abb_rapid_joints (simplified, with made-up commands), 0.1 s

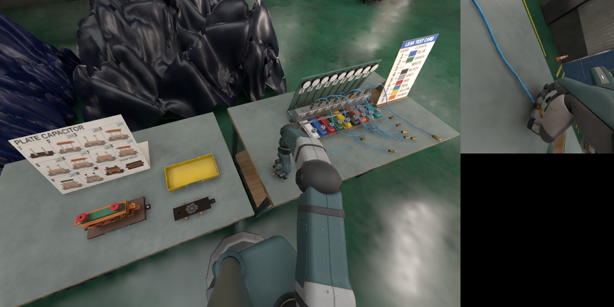R joints -61 70 57 91 141, 299 457 799, -40 6 -91, 3 -100 -8, 0, tips 19 38 105, 22 62 105, 6 43 66. Torso joints 630. Base. Head 70 60. Camera -39 235 1565, 17 47 -87, 94 -34 0
MoveAbsJ [-61.3,70.4,57.4,91.2,140.9], v10, fine, tool0;
g_MoveTo 0.0;
Set_thumb [18.5,37.8,104.7];
Set_index [21.9,61.6,104.8];
Set_middle [6.2,43.4,66.3];
Set_torso [630.0];
Set_base [0.0,0.0,0.0];
Set_head [70.3,60.0];

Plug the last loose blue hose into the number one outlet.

MoveAbsJ [-60.6,67.6,59.7,90.9,139.4], v150, fine, tool0;
Set_thumb [20.6,52.4,95.2];
Set_index [21.7,45.0,97.3];
Set_middle [6.2,43.4,64.0];
